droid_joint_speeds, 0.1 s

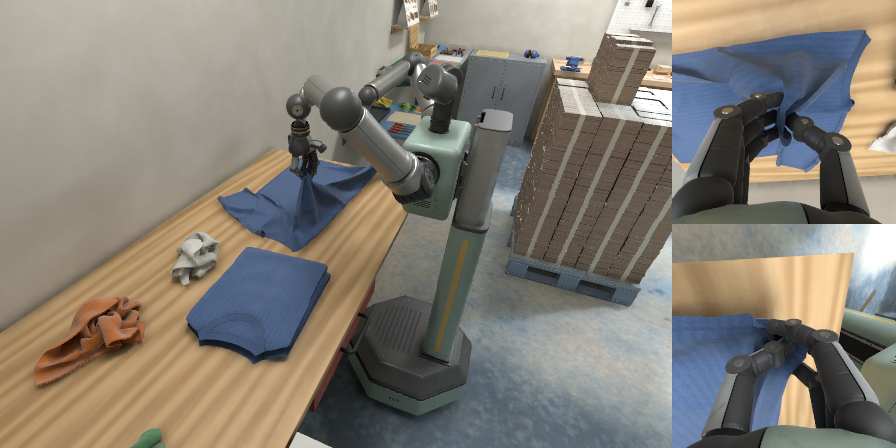R joints 140 43 -129 132 -72 50 -11, 302 -228 933, -44 -1 -90, -90 2 44, 0, tips 0 4 138, 23 -9 140, 0 18 149, -23 -9 140. L joints 151 37 -126 114 -75 46 53, 444 208 1044, -4 -4 -100, 27 96 -5, 2, tips 0 8 142, 23 -9 145, 0 -12 146, -23 -7 145. Torso joints 597. Base. Camera -97 1263 1635, 31 -77 -55, -92 -39 3

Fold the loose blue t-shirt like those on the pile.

[0.00, 0.00, 0.00, 0.00, 0.00, 0.00, 0.00, 1.00, 0.000, 0.000, 0.000, 0.000, 0.000, 0.000, 0.000, 0.000, 0.000, 0.000, 0.000, 0.000, 0.26, 0.05, 0.00, 0.15, -0.20, 0.47, -0.08, 1.00, 0.000, 0.000, 0.000, 0.000, 0.000, 0.000, 0.000, 0.000, 0.000, 0.000, 0.000, 0.000, 0.001, 0.000, 0.000, 0.00]
